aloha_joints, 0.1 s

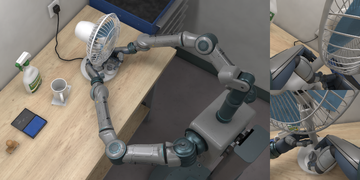R joints 116 7 30 64 51 -29 -22, 694 64 60, -15 75 -64, 98 18 -2, 26, tips 15 17 122, 15 79 123, 6 36 87, -9 31 78, -19 32 70. L joints 70 46 101 79 -59 1 41, 745 101 95, 36 -92 -13, -93 -36 -1, 43, tips 15 -16 122, 21 -74 123, 4 -75 123, -12 -83 120, -28 -81 106. Torso joints 766. Camera -88 747 1517, 34 -39 -85, -70 -72 5
[1.220, 0.803, 1.757, 1.376, -1.034, 0.025, 0.717, 0.46, 0.015, -0.016, 0.122, 0.021, -0.074, 0.123, 0.004, -0.075, 0.123, -0.012, -0.083, 0.120, -0.028, -0.081, 0.106, 2.017, 0.128, 0.520, 1.125, 0.891, -0.513, -0.390, 0.28, 0.015, 0.017, 0.122, 0.015, 0.079, 0.123, 0.006, 0.036, 0.087, -0.009, 0.031, 0.078, -0.019, 0.032, 0.070, 0.766]

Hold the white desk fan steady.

[1.224, 0.802, 1.752, 1.377, -1.033, 0.027, 0.717, 0.41, 0.015, -0.018, 0.122, 0.021, -0.072, 0.123, 0.004, -0.069, 0.123, -0.012, -0.078, 0.120, -0.028, -0.080, 0.107, 1.991, 0.132, 0.541, 1.122, 0.891, -0.494, -0.429, 0.28, 0.014, 0.016, 0.122, 0.015, 0.079, 0.123, 0.006, 0.036, 0.087, -0.009, 0.031, 0.078, -0.018, 0.033, 0.071, 0.766]
